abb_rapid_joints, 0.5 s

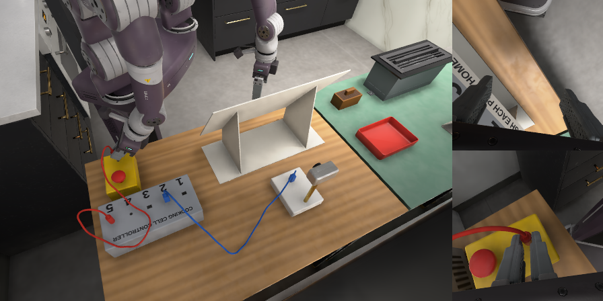R joints 29 9 57 127 -65 32 18, 67 -315 102, -59 -23 -77, -37 93 1, 14. L joints -15 22 29 103 0 26 15, 403 94 124, 0 0 -100, 0 100 0, 94. Torso joints 733. Base. Camera 512 -635 720, -18 57 -80, 95 32 1
T_ROB_R: MoveAbsJ [28.6,8.8,56.8,127.5,-65.1,32.1,18.3], vmax, fine, tool0;
T_ROB_R: g_MoveTo 13.5;
T_ROB_L: MoveAbsJ [-15.3,22.1,28.9,103.1,0.0,26.0,15.3], vmax, fine, tool0;
T_ROB_L: g_MoveTo 94.0;
Set_torso [733.2];
Set_base [0.0,0.0,0.0];

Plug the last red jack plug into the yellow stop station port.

T_ROB_R: MoveAbsJ [28.6,9.9,59.4,124.8,-66.6,31.6,20.0], vmax, fine, tool0;
T_ROB_R: g_MoveTo 0.0;
T_ROB_L: MoveAbsJ [-15.4,22.1,28.9,103.1,0.0,26.0,15.4], vmax, fine, tool0;
